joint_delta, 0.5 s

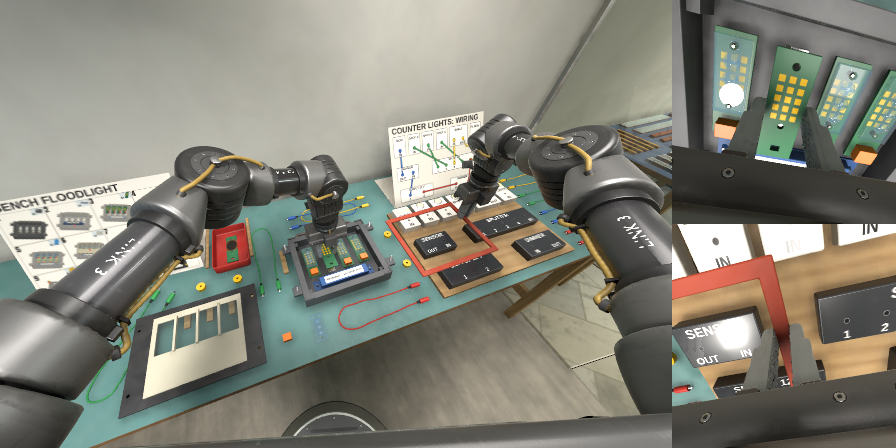R joints 92 23 -133 35 -64 35 -88, 665 -444 974, 0 0 -100, 30 -95 0, 13. L joints 87 -9 -116 56 -67 11 -5, 577 2 921, 0 0 -100, 30 -95 0, 35. Torso joints 840. Base. Camera 129 -4 1535, 67 -3 -74, -5 -100 0

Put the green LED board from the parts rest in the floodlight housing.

R500500499498500504499487 L484492490478510500490492 B500500500
